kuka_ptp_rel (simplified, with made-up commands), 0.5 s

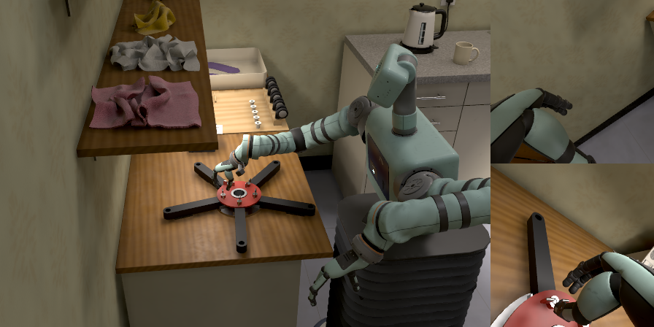R joints 43 42 -27 109 65 -130 116, 542 -255 92, 0 -1 -100, 85 -53 1, 21, tips 13 22 104, 20 57 106, 6 56 105. L joints 63 142 -57 125 -82 51 -172, 361 470 311, 0 0 -100, -98 -18 0, 81, tips 13 10 103, 18 -89 104, 3 -90 105. Torso joints 213. Base. Camera 629 1224 1123, -9 -84 -54, -99 11 0

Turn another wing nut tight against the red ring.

R: PTP_REL {A1 -5.25, A2 9.94, A3 3.38, A4 4.12, A5 2.77, A6 31.98, A7 -45.33}
R: GRIP(20.6)
L: PTP_REL {A1 -0.05, A2 -0.09, A3 0.02, A4 -0.07, A5 -0.04, A6 0.01, A7 0.01}
